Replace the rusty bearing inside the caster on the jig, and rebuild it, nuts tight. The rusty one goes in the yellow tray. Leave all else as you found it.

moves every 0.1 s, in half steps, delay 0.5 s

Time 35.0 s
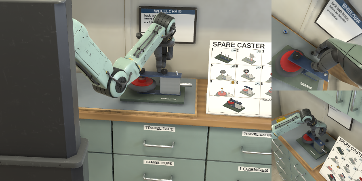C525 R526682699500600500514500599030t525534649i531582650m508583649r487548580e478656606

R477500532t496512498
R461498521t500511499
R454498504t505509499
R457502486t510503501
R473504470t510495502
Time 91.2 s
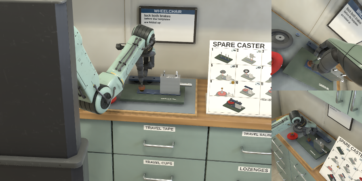C525 R506692696500600503513497599036t519529648i531584650m508584650r487548580e464666596

hold
Rt500502500i500499500m500498500
Rt500505500i500496500m500495500
hold
Rt500504500i500496500m500495500
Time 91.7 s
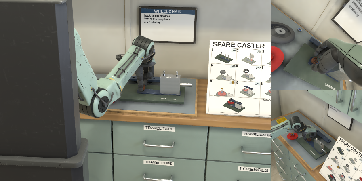C525 R506701696500600504514496599036t519529648i531584650m508584650r487548580e462668593

Rt500504500i500495500m500495500
Rm500495500
Rt499500500i500495500m500495500
Rt500498500i500495500m500499500
Ri500495500
Rt500502500i500500499m500499500
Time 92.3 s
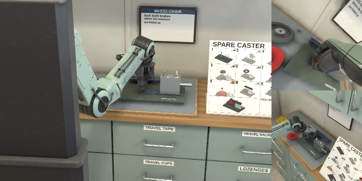C525 R506701696500600504514496599026t520534649i531580650m508578650r487548580e462668593

Rt501507499i500499499m500497499r500501499
Ri499498499m500496499r500500496
R500496500m500497499
R500478500r500500496
R500454500t500507498i500496499m500496498r500500497
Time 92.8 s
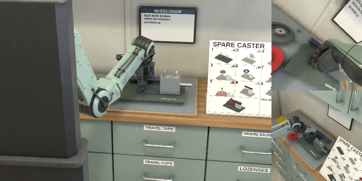C525 R506701696500600504514496599023t519532649i531573650m508575650r487548580e462668593

R500430500r500500497
R500416500t500508498i500495499m500495498r500501497
R500418500t500509498r500501497
R498428501t500511498i499495499r500501497
R494456501m499495498r500501497
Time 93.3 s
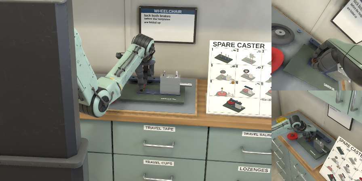C525 R506698696500600504514496599021t520534649i530574650m508574650r487548575e462668594

R488482500498504501500
R472496500498510501500r500501498
R454500501500514500500
R434500502499520498500
R419500504499526498500
